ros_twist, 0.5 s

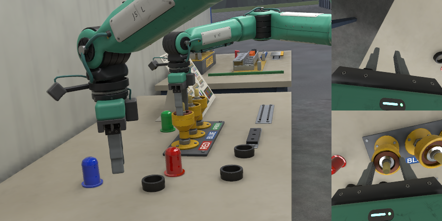R 635 -196 131, 0 0 -100, -1 -100 0, 57. L 603 406 181, 0 0 -100, 36 -93 0, 34. Base. Camera 297 1076 442, 29 -93 -23, -96 -28 -8

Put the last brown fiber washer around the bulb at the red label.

right_twist: {linear: {x: 0.001, y: -0.001, z: 0.003}, angular: {x: 0.00, y: 0.00, z: 0.00}}
right_gripper: {position: 0.072}
left_twist: {linear: {x: -0.001, y: 0.000, z: 0.000}, angular: {x: 0.00, y: 0.00, z: 0.00}}
left_gripper: {position: 0.034}
cmd_vel: {linear: {x: 0.000, y: 0.000}, angular: {z: 0.000}}
